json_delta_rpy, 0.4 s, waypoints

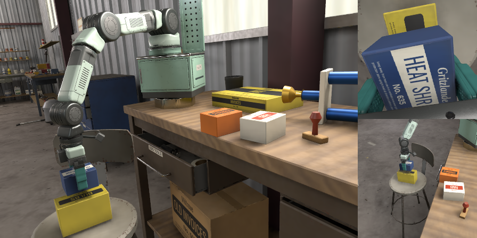R 556 -121 744, -1 0 -100, 58 82 -1, 82. Camera 1166 509 1122, -89 -38 -24, -37 92 -8

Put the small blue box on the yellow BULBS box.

{"arm": {"position": {"x": 3.2, "y": -2.2, "z": -15.8}, "rotation": {"roll": 0.1, "pitch": -0.7, "yaw": -0.5}, "grip": 0.86}}
